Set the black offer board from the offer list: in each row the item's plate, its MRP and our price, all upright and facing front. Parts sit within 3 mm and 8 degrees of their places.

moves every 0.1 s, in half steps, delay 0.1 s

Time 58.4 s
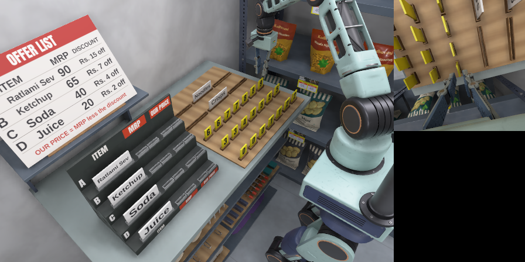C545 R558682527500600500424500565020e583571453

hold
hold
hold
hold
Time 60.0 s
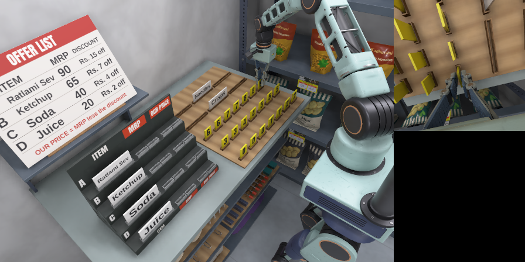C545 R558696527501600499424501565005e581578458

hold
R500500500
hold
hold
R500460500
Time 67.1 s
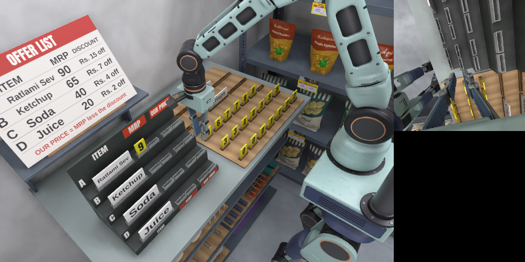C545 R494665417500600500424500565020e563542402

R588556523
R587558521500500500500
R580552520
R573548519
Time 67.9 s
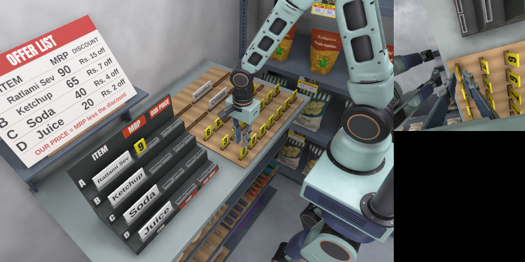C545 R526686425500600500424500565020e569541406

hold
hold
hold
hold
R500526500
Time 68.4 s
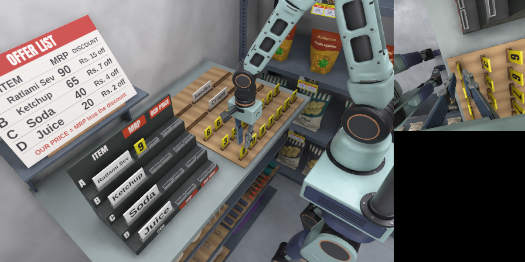C545 R526686425500600500424500565020e569541406

R500548500
R497550499
R500534500500500500480
R502518499
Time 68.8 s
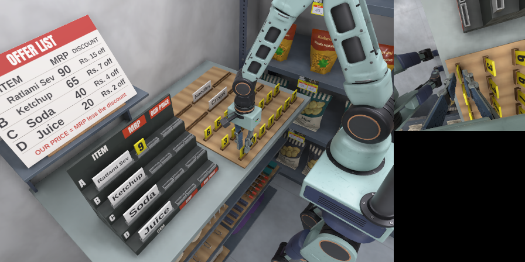C545 R526694425501600500424501565020e561546411

R500506500
hold
hold
hold
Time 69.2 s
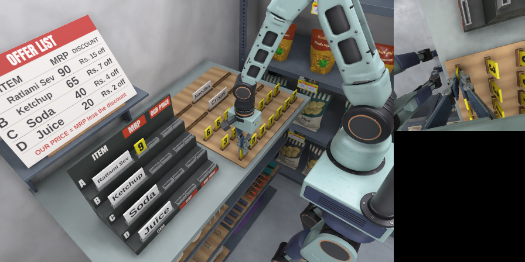C545 R526696425501600500424501565004e560546411

hold
hold
R500460500
R496420500
R480406494
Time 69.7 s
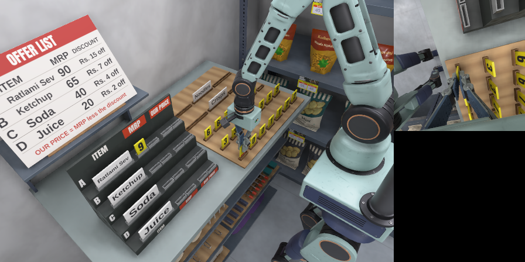C545 R525687425500600500424500565004e567542407

R453410489
R431422484
R418430481
R410438478
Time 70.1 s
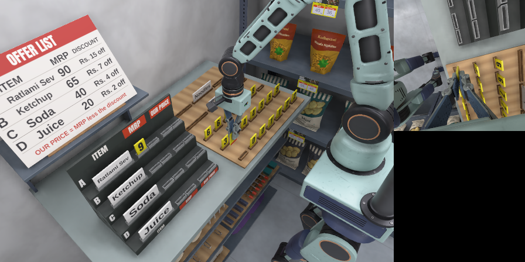C545 R514671422501600500424500565004e572539401

R405442476
R403448477498500501500
R403452477e456518501
R403454477
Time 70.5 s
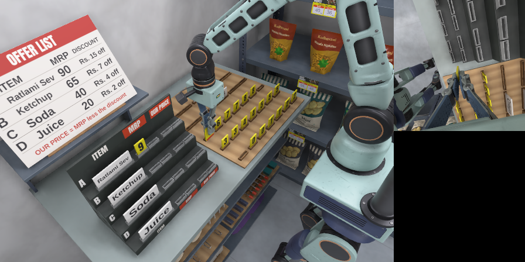C545 R491657417501600499424501565004e563542401

R401456478
R399456479
R400462480
R400468480
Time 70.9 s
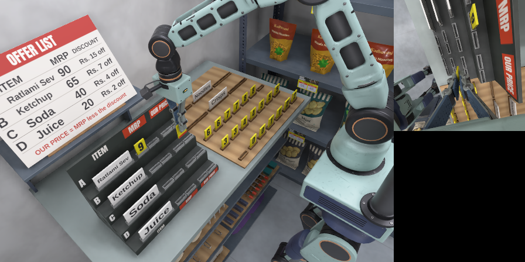C545 R469648412501600499424501565004e550549402

R402474484
R416488491
R437504497
R467506500
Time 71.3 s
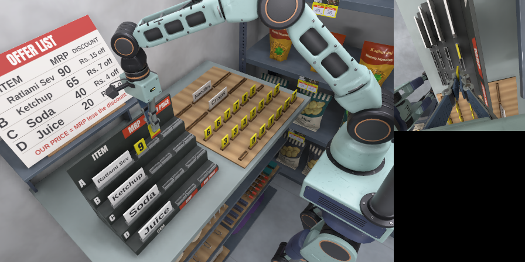C545 R450645410502600500424501565004e536560402

R491502500
R500498500
hold
R500504500
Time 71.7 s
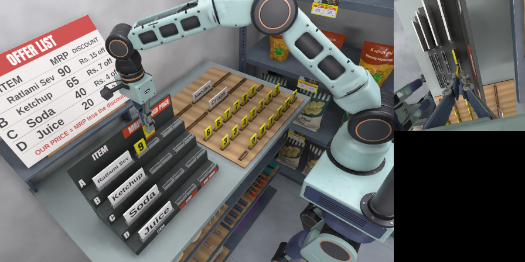C545 R449645410501600500424501565004e535561402

R500522500500502500500
R501538502
R500540500
R502530499
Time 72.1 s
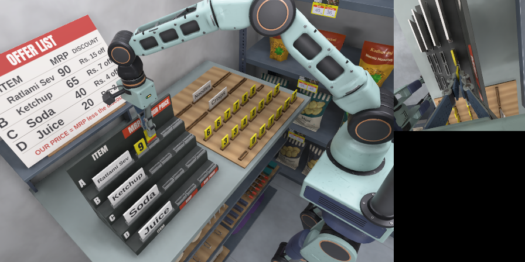C545 R449652410501600500424501565004e534562403

R500518500
R500512500500500500514
hold
hold
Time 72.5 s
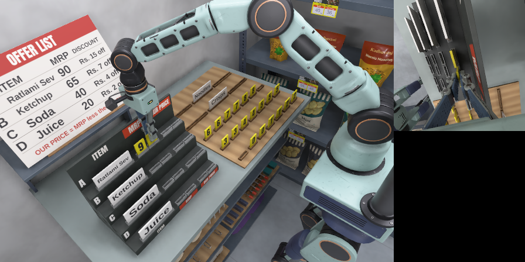C545 R449655410501600500424501565018e534563403

hold
hold
hold
R500476500
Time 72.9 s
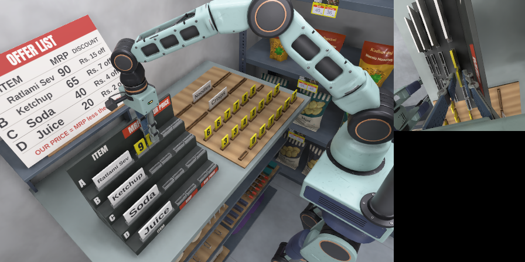C545 R449655410501600500424501565020e534563403

R504452503
R518448516
R536458530
R553476543
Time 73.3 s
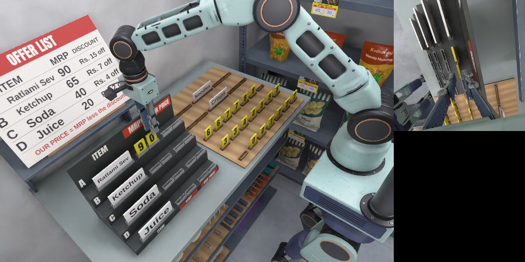C545 R453645413500600500424500565020e539558403

R563498550
R567518559
R569528567
R571536573
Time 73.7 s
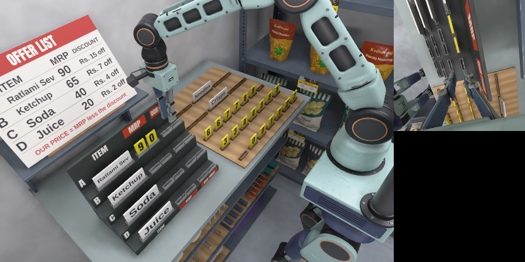C545 R466646424500600500424500565020e547552406

R570544575
R567548572502498499500
R567550572
R564550571
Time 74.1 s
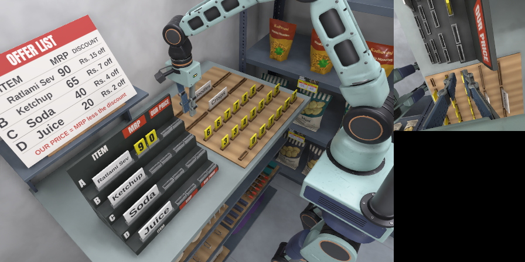C545 R482656440500600500424500565020e555549411

R563554574
R563556574
R563556572
R562556571
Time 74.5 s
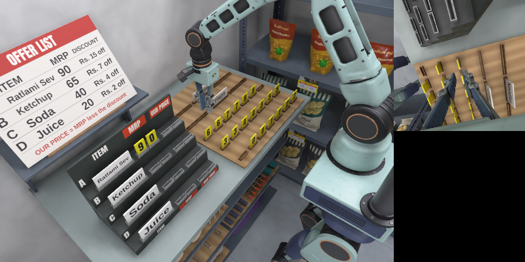C545 R498670458501600500424501565020e560551421

R560558571
R556554567
R552548560
R543538550
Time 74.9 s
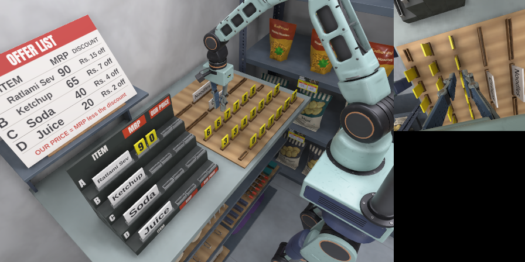C545 R510682472501600499424501565020e563556430

R534530539
R518516520
hold
R497500499
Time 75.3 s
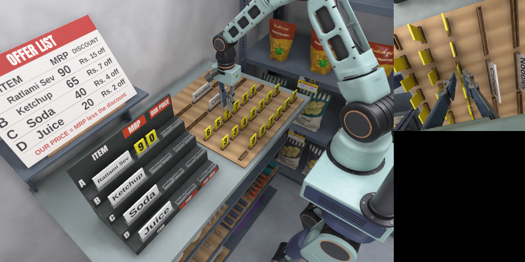C545 R515686478501600500424501565020e564558434

hold
R500504500
R501524497
R501546497
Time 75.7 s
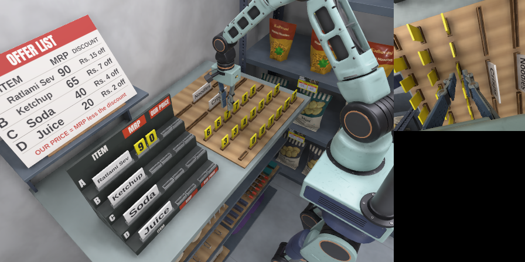C545 R515687478501600500424500565020e564558434

R499548498
R500534500500500500480
R500518500
hold
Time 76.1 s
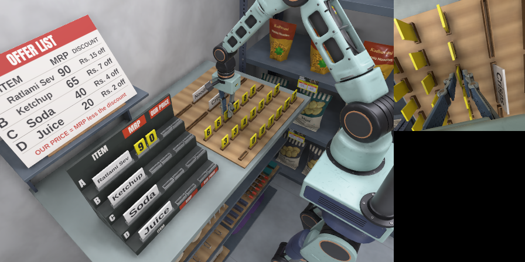C545 R515696477501600500424501565017e561562437

R500502500
hold
hold
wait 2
R500460500
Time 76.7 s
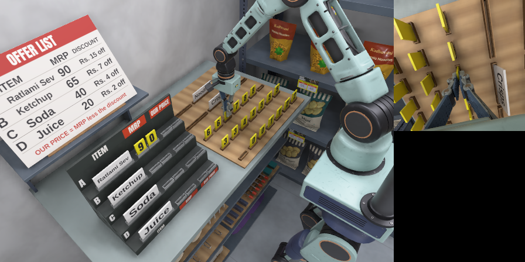C545 R515696477501600500424501565004e561563437

R499420498
R493404490
R484410481
R472420464
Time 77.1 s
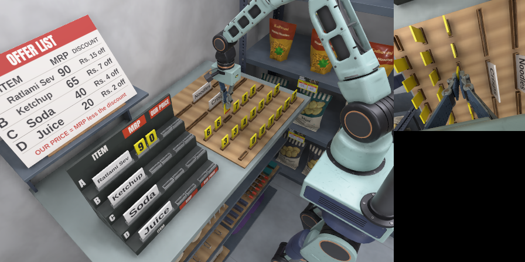C545 R514680476500600500424500565004e566554429

R461424450
R453430438
R446436432
R441442426
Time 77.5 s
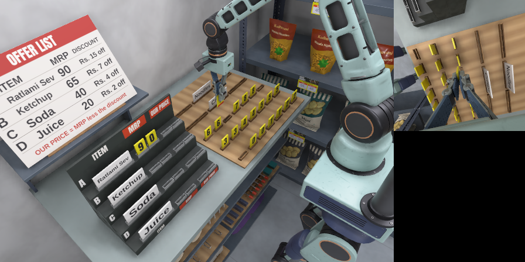C545 R505663464501600500424500565004e566548419

R439446427
R437450428
R434454425
R432460426
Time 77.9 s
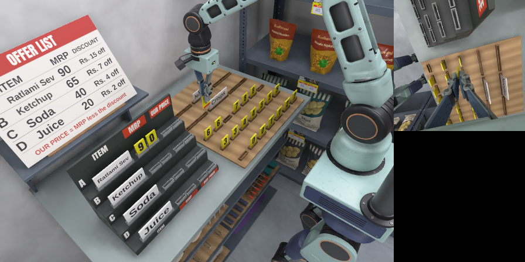C545 R493652450501600500424500565004e563546413

R430462427
R428470430
R428480436499502503500
R430490444
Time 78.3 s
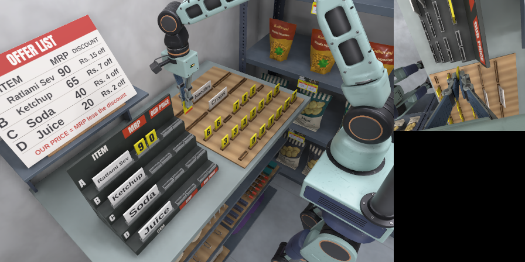C545 R475644432501600500424501565004e554549408

R434498454
R445510466
R456518476
R476512487
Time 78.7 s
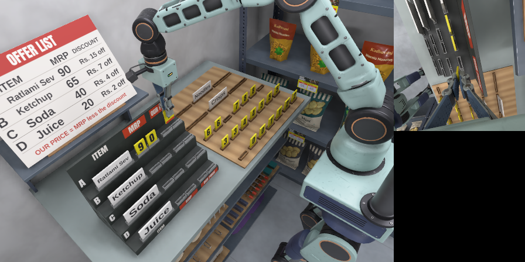C545 R462644423501600500424500565004e545555407

hold
R501500502
R501500502
hold
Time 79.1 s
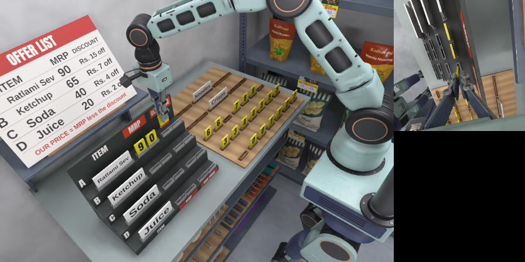C545 R460645422500600500424500565004e544555407

hold
R500520500501498497500
R500542500
R497544499
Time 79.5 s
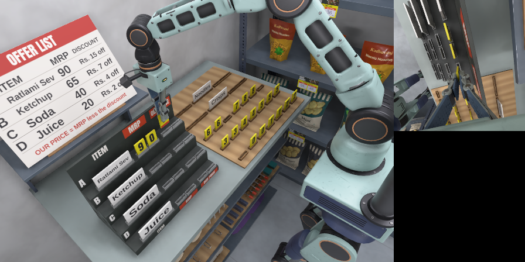C545 R460648422501600500424501565004e542557408

R499530498
R502518499
R500512500500500500514
hold
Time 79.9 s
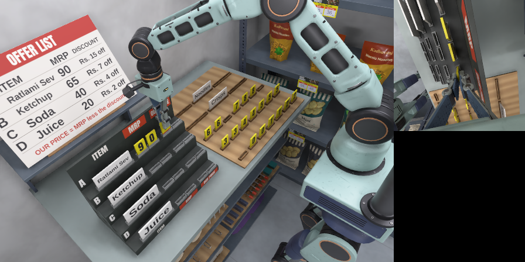C545 R460654422501600500424501565004e541557408

hold
R502500499
hold
R500500500
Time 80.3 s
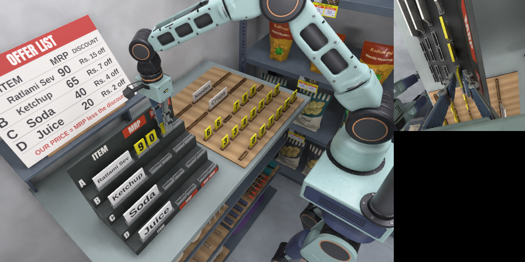C545 R460655422501600500424501565020e541558408

hold
hold
hold
hold
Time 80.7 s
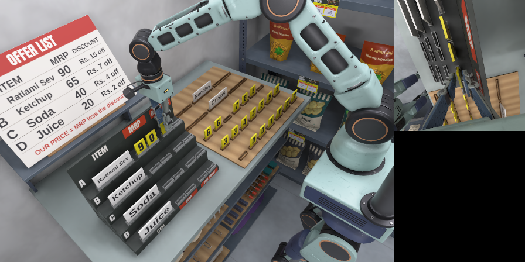C545 R460655422501600500424501565020e541558408

R500476500
R504452503
R521448517
R540460534
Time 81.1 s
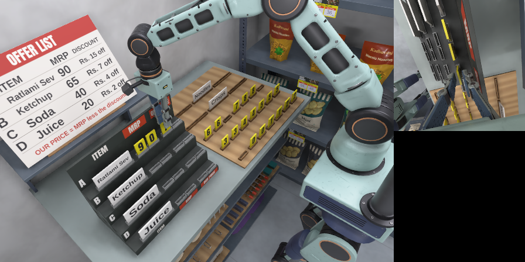C545 R460648422501600500424500565020e544555408

R561478551
R576494559
R584512562
R584526562
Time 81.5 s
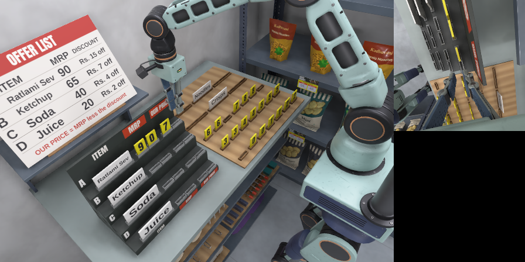C545 R475645434501600500424500565020e556548410

R584536562
R582540561
R583542560
R583544559
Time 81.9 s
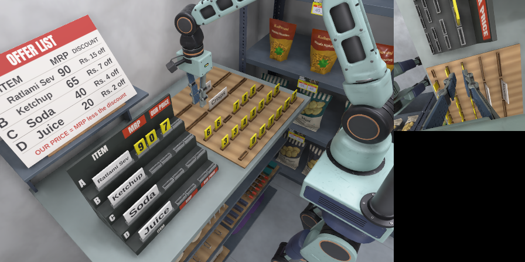C545 R494653447501600500424501565020e565545413

R581544559
R581546559
R580546558
R583546559
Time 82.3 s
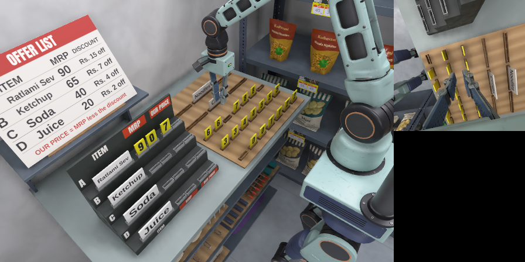C545 R510661458501600500424501565020e570544416

R583546559500500500500
R580544558
R581546559
R583546560
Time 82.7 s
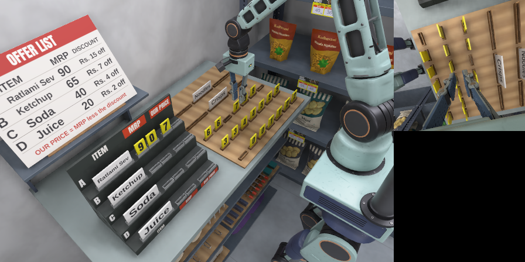C545 R530673473501600499424501565020e576547425

R583546559
R578544554
R563538546
R547528535
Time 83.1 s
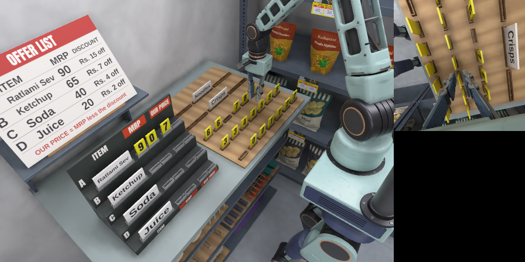C545 R548683485501600499424501565020e582552434

R525514519
R507504506
hold
hold
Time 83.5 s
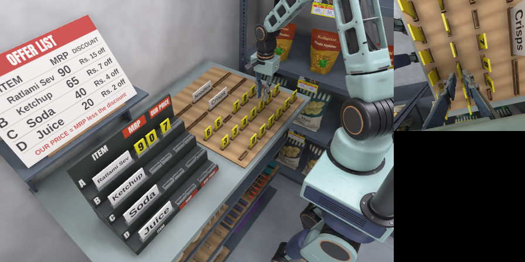C545 R553686488501600499424501565020e583553436

hold
R500524500
R499546498
R500546500
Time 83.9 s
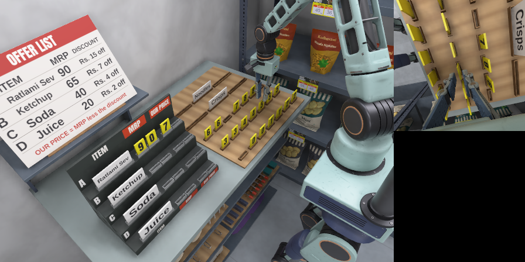C545 R553688488501600500424501565020e582554437

R500534500500500500480
R500518500
R498506501
hold
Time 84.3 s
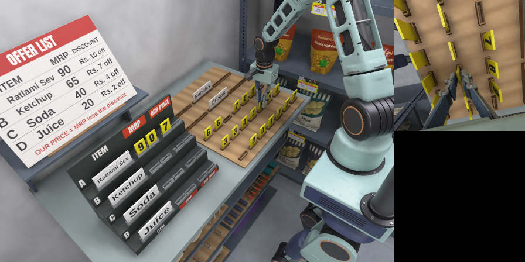C545 R553696488501600499424501565005e580558441

hold
hold
R500460500
R497420499
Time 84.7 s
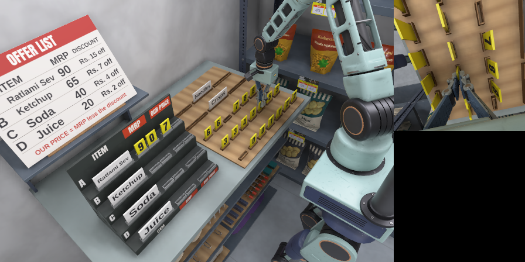C545 R553696488501600499424501565004e580558441

R478406495
R456412490
R435424475
R426434460
